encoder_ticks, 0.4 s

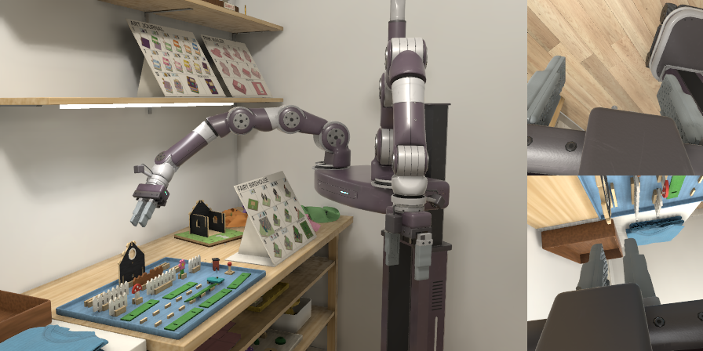R joints 11 68 11 48 60 43 81, 708 -181 193, 49 51 -71, -72 70 0, 20. L joints 60 17 37 97 0 29 -60, 239 500 201, 0 0 -100, 0 -100 0, 94. Torso joints 805. Base. Camera 898 1416 550, -34 -93 -14, -94 35 -1
2176,2819,2174,2590,2732,2540,2966,20,2734,2245,2466,3153,2049,2377,1362,94,805,0,0,2048

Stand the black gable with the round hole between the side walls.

2170,2884,2155,2539,2730,2538,2974,20,2734,2244,2466,3153,2049,2376,1361,94,805,0,0,2048
